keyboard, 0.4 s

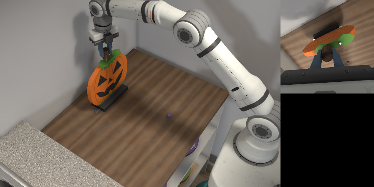R -142 894 1075, 0 100 0, 82 -1 57, 27. Base. Camera 1168, 0 73 68, 100 0 0

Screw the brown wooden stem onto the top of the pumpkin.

> f4 s1 e14 x10
